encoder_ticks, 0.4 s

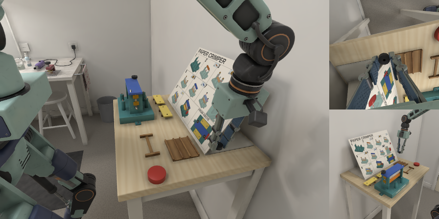R joints 41 57 32 76 -19 57 -103, 587 -171 87, 0 20 -98, -100 -5 -1, 27. Torso joints 390. Base. Camera 329 -490 399, 25 84 -49, 96 -27 2
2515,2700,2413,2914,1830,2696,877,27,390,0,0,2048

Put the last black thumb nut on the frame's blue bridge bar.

2550,2535,2471,3139,1853,2663,874,21,390,0,0,2048
